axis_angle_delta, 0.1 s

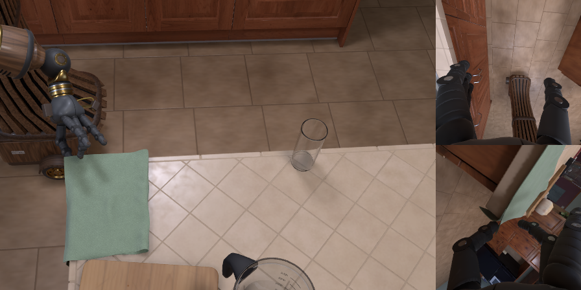R 231 -666 913, 17 -85 -49, 63 -29 72, 34, tips 0 -28 144, 23 102 130, 0 25 146, -23 102 129. L 699 239 1111, 0 0 -100, 0 -100 0, 126, tips 0 76 145, 23 -74 147, 0 -74 147, -23 -74 147. Camera 450 -1380 2036, 11 54 -84, 99 -10 6

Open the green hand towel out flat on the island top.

right position: -0.2 0.0 0.0; rotation: 0.12 -0.03 -0.99 0.1; gripper: 3.2; thumb: 0.0 0.0 0.0; index: 0.0 0.0 -0.1; middle: 0.0 0.0 0.1; ring: 0.0 0.0 0.0
left position: 0.0 -0.1 0.0; rotation: 0.12 -0.10 -0.99 0.1
